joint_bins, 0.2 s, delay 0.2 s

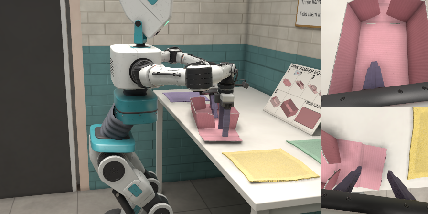R joints 109 69 -108 122 96 -87 65, 372 -300 50, -1 -1 -100, -21 -98 1, 84. L joints 90 30 -96 98 99 -60 -26, 456 -3 19, 0 -43 -90, -100 1 -1, 0. Torso joints 264. Base. Camera -202 -1582 536, 22 94 -27, 97 -22 1

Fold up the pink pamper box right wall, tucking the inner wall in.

127 150 131 124 137 133 103 45 128 128 128 128 128 128 128 2 128 128 128 128
